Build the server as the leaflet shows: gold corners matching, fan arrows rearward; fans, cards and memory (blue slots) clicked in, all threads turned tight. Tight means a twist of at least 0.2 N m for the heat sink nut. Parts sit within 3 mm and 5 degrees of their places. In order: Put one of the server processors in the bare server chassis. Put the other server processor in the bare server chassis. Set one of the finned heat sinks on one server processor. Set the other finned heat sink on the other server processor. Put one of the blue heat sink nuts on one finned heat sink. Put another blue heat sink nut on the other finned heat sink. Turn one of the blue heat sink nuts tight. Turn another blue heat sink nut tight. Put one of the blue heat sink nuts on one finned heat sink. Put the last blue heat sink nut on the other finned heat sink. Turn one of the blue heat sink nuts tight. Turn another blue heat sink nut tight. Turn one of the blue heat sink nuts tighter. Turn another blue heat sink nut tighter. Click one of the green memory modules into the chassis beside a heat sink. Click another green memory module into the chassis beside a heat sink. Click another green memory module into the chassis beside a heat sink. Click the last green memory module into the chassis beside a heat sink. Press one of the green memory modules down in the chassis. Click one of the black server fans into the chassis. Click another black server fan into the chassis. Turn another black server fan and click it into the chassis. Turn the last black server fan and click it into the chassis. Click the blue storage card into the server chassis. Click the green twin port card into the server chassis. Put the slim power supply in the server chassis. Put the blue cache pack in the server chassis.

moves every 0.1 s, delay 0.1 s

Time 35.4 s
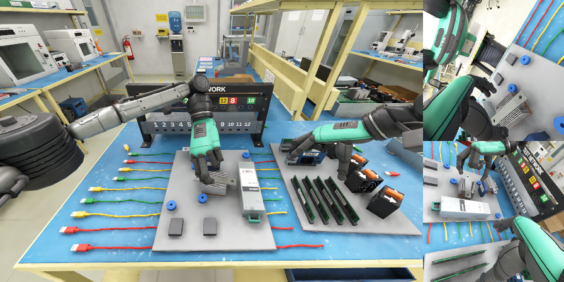C537 R569574321500600500423500564096t515488623i523606624m506606626r490540566l478539559e631536235 L503583324533594496514500599069t515495624i524412626m506411625r490460566l478461560e434540294

hold
L500500499500501499500
hold
hold
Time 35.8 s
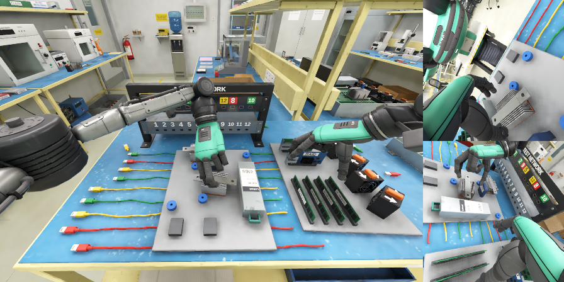C538 R569574321500600500423500564096t515488623i523606624m506606626r490540566l478539559e631536235 L505584323534594495515500599069t515495624i524412626m506411625r490460566l478461560e436541294

L499507501
L499515501
L499519500
L500519500
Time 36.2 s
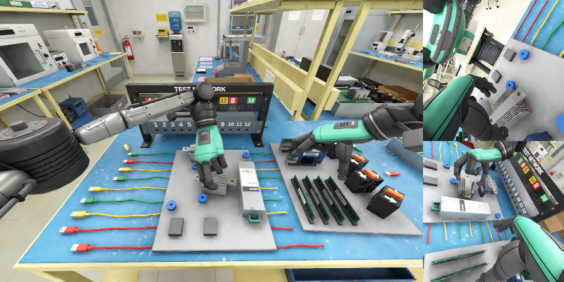C538 R569574321500600500423500564096t515488623i523606624m506606626r490540566l478539559e631536235 L504588323534594495515500599069t515495624i524412626m506411625r490460566l478461560e436542294

L500516500500499500500
L500512500
L500506500500500500500
hold
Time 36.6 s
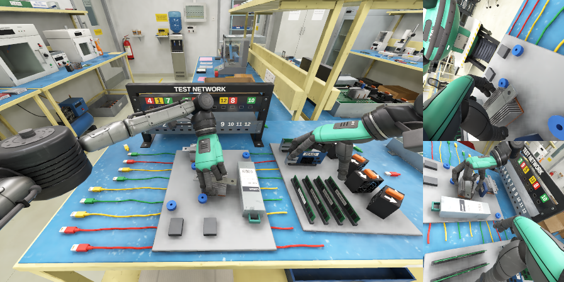C538 R569574321500600500423500564096t515488623i523606624m506606626r490540566l478539559e631536235 L504594323534594495514500599069t515495624i524412626m506411625r490460566l478461560e436546293

L500500499
hold
Rt500507502i500497501m500497500 Lt500497500i500502500m500503500
Rt500513501i500492501m500492499 Lt500495500i500504500m500505500
Rt500516501i500489501m500489500 Lt500495500i500504500
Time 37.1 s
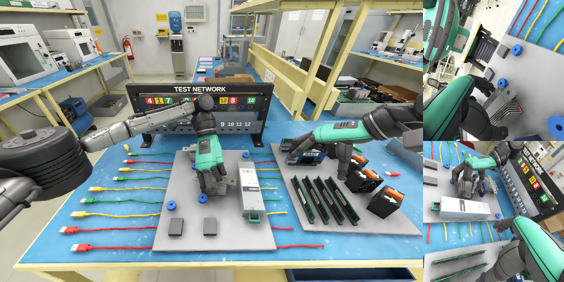C538 R569574321500600500423500564096t515491624i523604625m506605626r490540566l478539559e631536235 L504595323534594495514500599066t515494624i524412626m506413625r490460566l478461560e436546293

Ri500488500m500489500 Lt500495500i500504500m500505500
Rt500503500i500495500m500495500 Lt500496500i500505500m500505500
Rt500501500i500495500m500495500 Lt500496500m500505500
Rt500502500i501500500m501500500 Lt500496500i500505500m500505500
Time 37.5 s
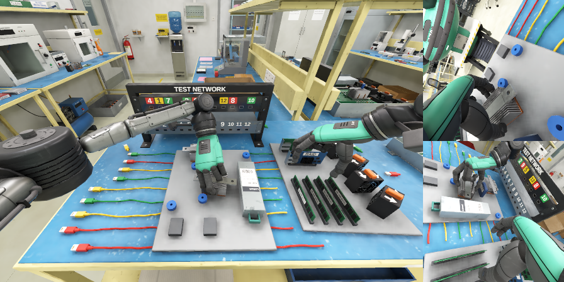C538 R569574321500600500423500564074t515504624i523592625m506593625r490540566l478539559e631536235 L504594323534594495514500599055t515489624i524418626m506419625r490460566l478461560e436546293

Rt500509500i500496500m500497500r500500499 Lt500501500i500505500m501500500
Rt500501500i500498500m500498500r500499500 Lt500496500i500502500m500502500
Rt500505500i500496500m500496500r500500499 Lt501486499i499505500m500506499r500500498l501499498
Rt500496500i500499500m500498500r500500501 Lt502475496i499509499m500511498r500500497
Lt502473495i499512498m500512497l501500497
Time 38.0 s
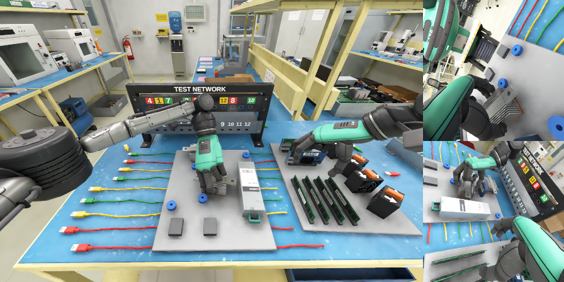C538 R569574321500600500423500564067t515508624i524589625m506590625r490540566l478539559e631536235 L504594323534594495514500599052t515488624i524420626m506420625r490460566l478461559e436546293

Ri500501500 Lt502472495i499514498m500514497r500500497l501500497
Lr500500497
Lr500500497l500500498
Lt501473494r500500497l500500498
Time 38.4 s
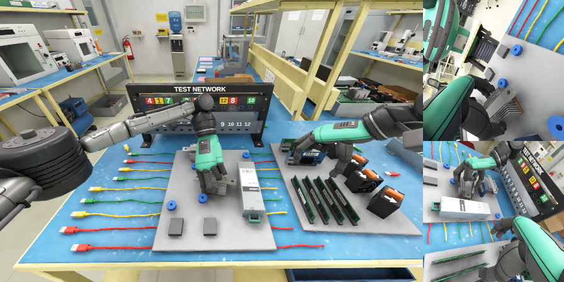C538 R569574321500600500423500564069t515505625i524588625m506589625r490540566l478539559e631536235 L504594323534594495514500599050t515486625i524421626m507421625r490460561l479460555e436546293

hold
Lr500499497l500499498
L500498500
L500489500
L500477500r500499498l500499498e498487501
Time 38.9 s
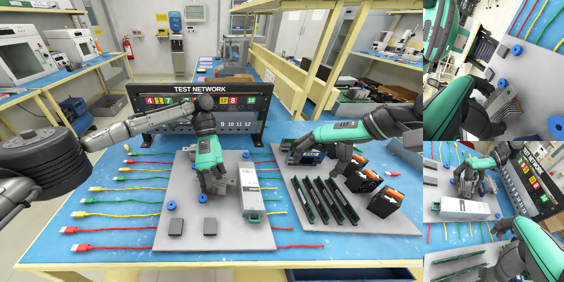C538 R569574321500600500423500564069t515505625i524588625m506589625r490540566l478539559e631536235 L504594323534594495514500599050t515486624i524421626m507421625r490459558l479460553e436546293

L499460500500498500500e496480501
L495449500500495501500e492477500
L485452499500484502500r499498499e474481495
L474465498500473504500e457487489
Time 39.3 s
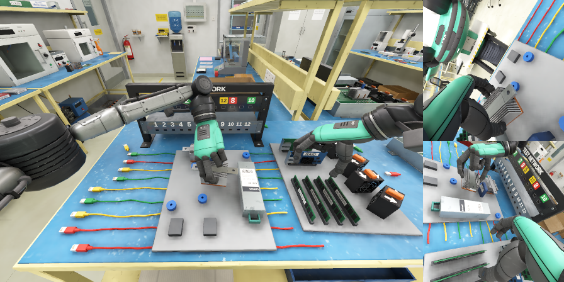C538 R569574321500600500423500564069t515505624i524588625m506589625r490540566l478539559e631536235 L504580323534594496511500599050t515486624i524421626m507421625r490459556l478459551e435539293

L467479497499467505500e450493484
R496499501500501500500 L465489497498465505500e449496479
R484500505502505498500 L466494498498465504500e451496476
R470500511503510497500 L467495498497465504500
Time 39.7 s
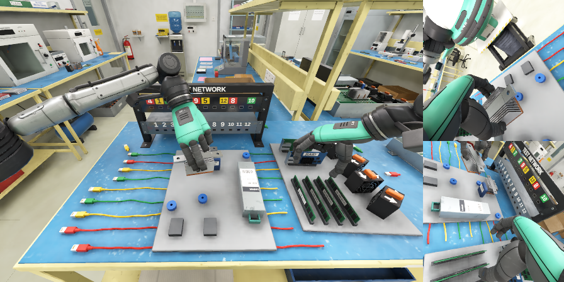C537 R569574322500600500423500564069t515505624i524588625m506589625r490540566l478539559e631536235 L492570323526596509469500595050t515486624i524421626m507421625r490457556l478459551e416535287

R454500517504514495500 L467495498497466504500
R444499520505517494500 L466495499496466504500
R439500522506519493500 L466495499496465503500
R439500523506520493500e463500566 L467495499496465502500e468495466
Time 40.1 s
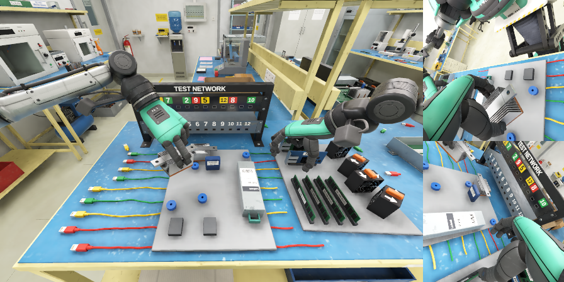C538 R552574328506600504436501577069t515505624i524588625m506589625r490540566l478539559e626538250 L477569322514598515427500568050t515486624i524421626m507421625r490457556l478459551e398534276

R439499523505520493500e452496567 L467495499495465502500e472494466
R439499523505520493500e441494564 L467495499495466502500e475495466
R438500523504519492500e431494559 L466496499495466502500
R438500523503519492500e424493550 L466495499495466501500
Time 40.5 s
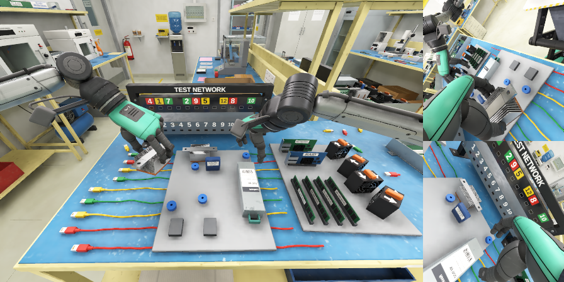C537 R527574337517598507460501592069t515505624i524588625m506589625r490540566l478539559e607537277 L463568322504599513403500524050t515486624i524421626m507421625r490457556l478459551e387533262

R439500523503519492500e417492540 L466495499495465500500
R442500523503519492500e415492528 L466495499495465499500
R451500518502516493500e426493516 L467495498495466499500
R463500513501511495500 L468494499495467498500
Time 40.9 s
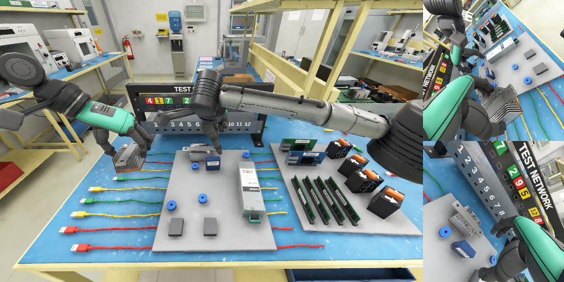C538 R503574346529595504487500599069t515505624i524588625m506589625r490540566l478539559e574534294 L449566321498600506403500474050t515486624i524421626m507421625r490457556l478459551e380533247

R481500507501506497500 L473495499496472498500
R494500503 L480496500498479499500
L490498499499489500500
L498498499499496500500
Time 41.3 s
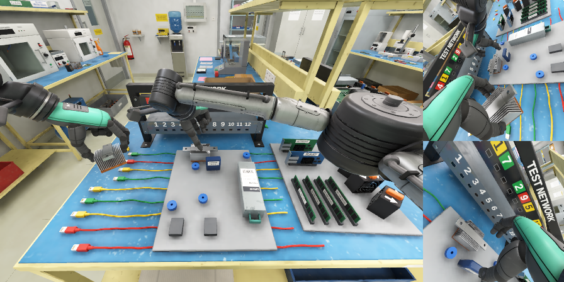C538 R493574349535594501497500600069t515505624i524588625m506589625r490540566l478539559e558533296 L438565321500600501421500438050t515486624i524421626m507421625r490457556l478459551e377533237

L500499500
Lt503473494m499515496
hold
B497497504
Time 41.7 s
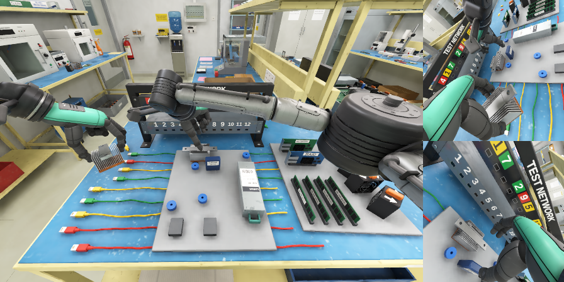C538 R493574350534594501497499600069t515505624i524588625m506589625r490540566l478539559e558533295 L437564321500600500424500436050t515486624i524421626m506421625r490457556l478459551e376533236

B494494509
B494494509
hold
hold
